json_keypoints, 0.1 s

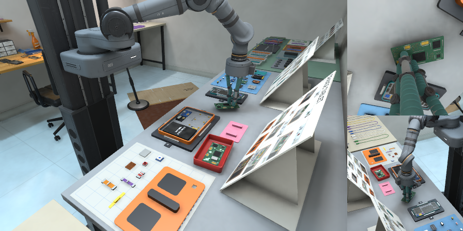R 552 324 37, 1 1 -100, -39 -92 -1, 17. Base. Camera 800 -539 488, -48 71 -52, 83 55 -2
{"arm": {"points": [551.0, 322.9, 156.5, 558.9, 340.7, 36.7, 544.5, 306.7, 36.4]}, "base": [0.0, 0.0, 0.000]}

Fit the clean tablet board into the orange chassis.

{"arm": {"points": [550.5, 321.7, 159.9, 555.2, 331.7, 39.9, 547.1, 313.3, 39.8]}}
